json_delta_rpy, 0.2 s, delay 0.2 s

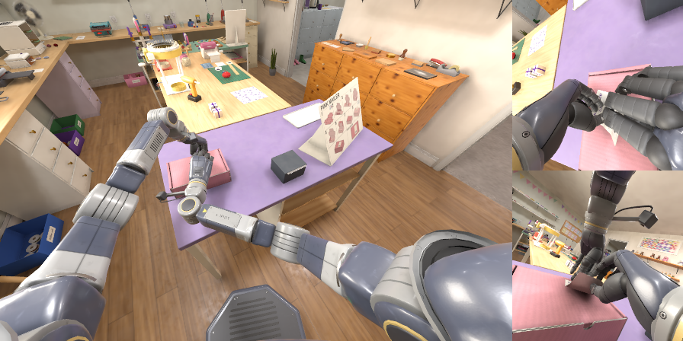R 620 130 925, 81 -2 -59, 58 -18 79, 13, tips 15 35 123, 22 65 126, 7 61 125, -13 57 121, -28 61 109. L 673 145 895, -17 14 -98, -71 67 22, 11, tips 15 -35 124, 21 -62 126, 4 -60 125, -12 -60 122, -28 -62 109. Base. Head -10 49. Camera 109 -12 1428, 64 -11 -76, -17 -99 0

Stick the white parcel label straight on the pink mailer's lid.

{"right": {"position": {"x": 1.5, "y": 0.4, "z": 2.4}, "grip": 0.41, "thumb": {"thumb_x": 0.4, "thumb_y": -6.5, "thumb_z": 0.3}, "index": {"index_x": 0.3, "index_y": 2.9, "index_z": -0.1}, "middle": {"middle_x": 0.5, "middle_y": 2.8, "middle_z": 0.1}, "ring": {"ring_x": 0.0, "ring_y": 4.8, "ring_z": 0.1}, "little": {"little_x": 0.3, "little_y": 4.2, "little_z": 0.0}}, "left": {"grip": 0.16, "index": {"index_x": 0.3, "index_y": 1.9, "index_z": 0.2}}}
